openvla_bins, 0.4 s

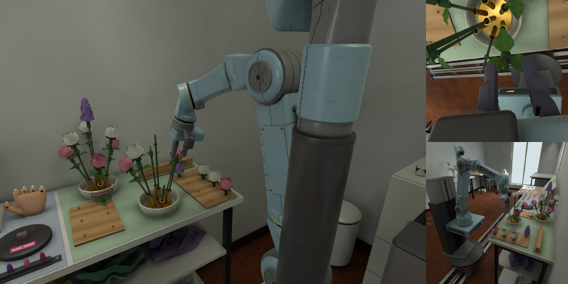R -121 34 833, -30 86 41, 81 1 58, 28. Base. Camera 534, 0 -94 -35

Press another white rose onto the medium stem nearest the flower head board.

155 117 139 139 130 113 215 128 128 128
